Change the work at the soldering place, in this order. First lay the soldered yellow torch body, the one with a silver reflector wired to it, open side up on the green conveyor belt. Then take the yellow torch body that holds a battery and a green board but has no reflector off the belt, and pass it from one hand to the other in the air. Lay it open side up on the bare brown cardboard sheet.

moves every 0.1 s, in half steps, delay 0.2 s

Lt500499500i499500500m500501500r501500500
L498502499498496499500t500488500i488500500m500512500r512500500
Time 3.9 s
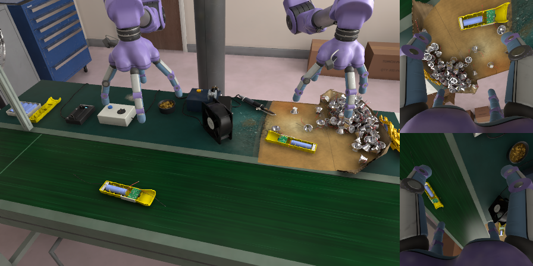C540 R449614434500600500599500513196t500390679i609500679m500609679r391500679 L596627446500600500401500487195t500610679i610500679m500390679r390500679

L495506496494488500500i488500500m500512500r512500500
L490508492490478498500t500490500i489500500m500511500r511500500
L487512488488472497500t500494500i489500500m500511500r511500500
L485514489486468497500t500495500i489500500m500511500r511500500
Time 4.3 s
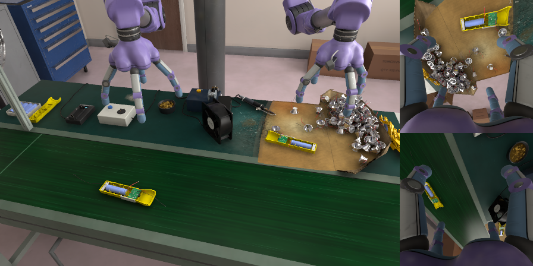C540 R449614434500600500599500513196t500390679i609500679m500609679r391500679 L595628446501600497402500481177t500599679i598500679m500402679r402500679

L485516489486466498500t500495500i489500500m500511500r511500500
L486514488484464498500t500493500i489500500m500511500r511500500
L484516487484464498500t500492500i489500500m500511500r511500500
L484514487484464496500t500492500i489500500m500511500r511500500
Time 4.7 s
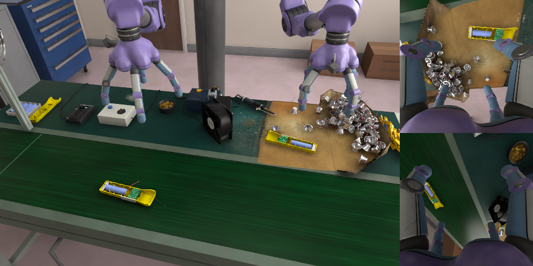C540 R449614434500600500599500513196t500390679i609500679m500609679r391500679 L592630443504599488409499458158t500592679i586500679m500414679r414500679

L486514488484466496500t500492500i489500500m500511500r511500500
L486516488484466496500t500491500i488500500m500512500r512500500
L483516489484466498500t500491500i488500500m500512500r512500500
L483516489484464498500t500491500i488500500m500512500r512500500
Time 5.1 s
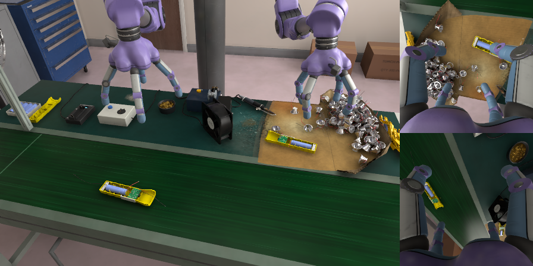C540 R449614434500600500599500513196t500390679i609500679m500609679r391500679 L590633440511597479423495436134t500581679i572500679m500428679r428500679

L484514487484464498500t500491500i488500500m500512500r512500500
L484516487484466496500t500489500i488500500m500512500r512500500
L486518488484466496500t500488500i494500500m500506500r506500500
L484516487484464496500t500488500i494500500m500506500r506500500
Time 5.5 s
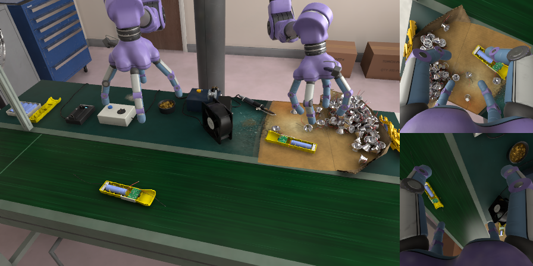C540 R449614434500600500599500513196t500390679i609500679m500609679r391500679 L586636437519594472442488419108t500569679i558500679m500442679r442500679

L484516487484464496500t500487500
L484516487484466496500t500496499i493500499m500507499r507500499
L484516487484466498500t500488496i480500494m500520494r520500494
L484516487484466498500t500495498i494500498m500506498r506500498
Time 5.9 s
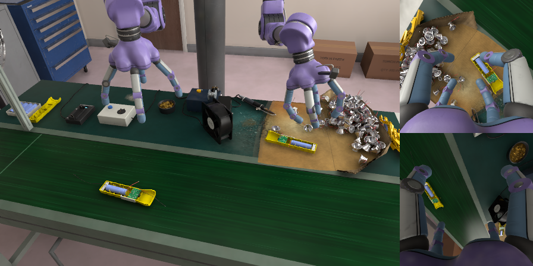C540 R449614434500600500599500513196t500390679i609500679m500609679r391500679 L583640434530590468465480409085t500554679i551500679m500449679r449500679

L484516487484466496500t500498501i505500501m500495501r495500501
L484516487484464496500
L484518487484464496500m500492502r492500502
L486518488486468497500i503500501
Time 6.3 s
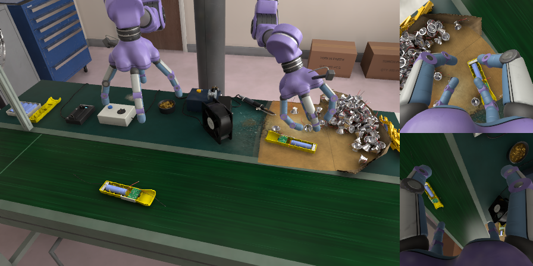C540 R449614434500600500599500513196t500390679i609500679m500609679r391500679 L581643431540586467488469406074t500549678i545500678m500455678r455500678

L487516488488472497500
L487516488490478498500
L486522488494486500500
L487522488
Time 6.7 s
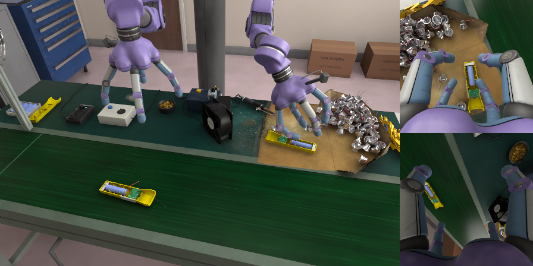C540 R449614434500600500599500513196t500390679i609500679m500609679r391500679 L578647428549582469509460409080t500550679i550500679m500450679r450500679

L492516493
hold
L500504500
hold
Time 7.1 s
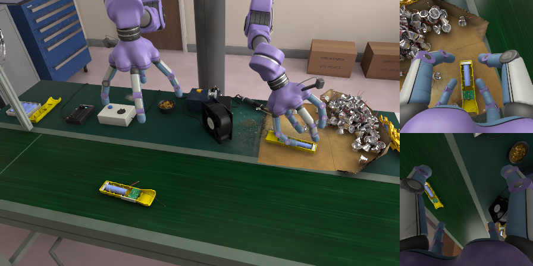C540 R449614434500600500599500513196t500390679i609500679m500609679r391500679 L576651426550581470513459410080t500550679i550500679m500450679r450500679

hold
R498500499t500501500i499500500m500499500r501500500 L500502500
R494506493500494506500t500512500i488500500m500488500r512500500 L499516497
R489512485498488514500 L497532497
R484518476497484523500t500510499i489500499m500489499r511500499 L497536497
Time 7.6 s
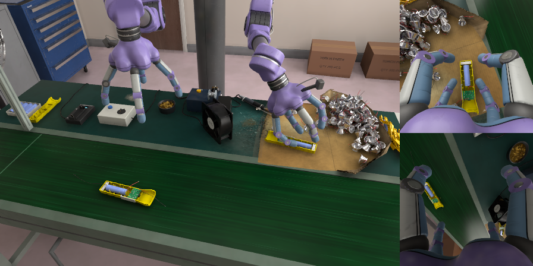C540 R448614434500600500599500513196t500391679i609500679m500609679r391500679 L576651426550581470512459410080t500550679i550500679m500450679r450500679

R478520469496480526500t500506499i490500499m500490499r510500499 L498532499t500496500i496500500m500504500r504500500
R478518463494476530500t500505500i489500500m500489500r511500500 L497520501t500496499i494500499m500506499r506500499
R478516459492476531500t500506500i488500500m500488500r512500500 L497510503t500491497i487500496m500513496r513500496
R482514454490476530500t500507500i494500500m500494500r506500500 L495506502t500487496i481500493m499518494r518499494
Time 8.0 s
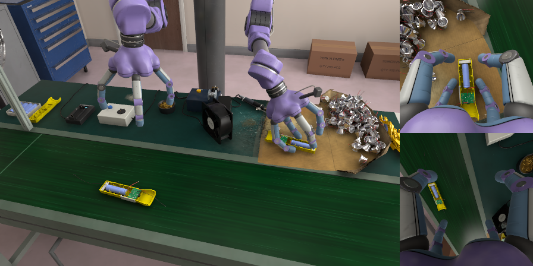C540 R444618429486599498596514524170t500404679i594500679m500594679r406500679 L575658426550581470513459410079t500549679i549500679m500450679r451500679

R483512452490476530500t500508500i495500500m500495500r505500500 L495504502i484500495
R485510453488476530500i499500500m500499500r501500500 L495504502t500492498i489500496m499512496r512499496
R488508454489478528500t500500501i491500500m500491500r509500500 L497504503t500498500i497500500m497507498r507497498
R494506463489482521500t500501500i499500500m500499500r501500500 L495506502t500498499i498500499m497509497r509497497
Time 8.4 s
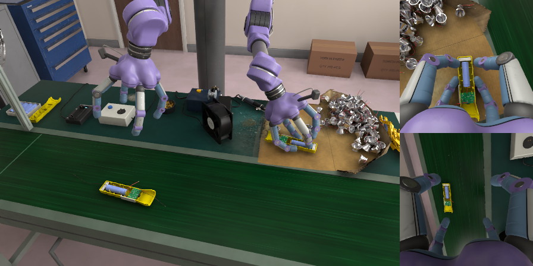C540 R439620419466593489585536539151t500413679i584500679m500584679r416500679 L574659426550581470513459410053t500536675i531500673m503464675r464503675

R496504472491486516500t500503500i495500500m500495500r505500500 L495508502t500498499i497500499m496510496r510496496
R497502486i503500500m500503500r497500500 L497506503
hold
Rt500501500
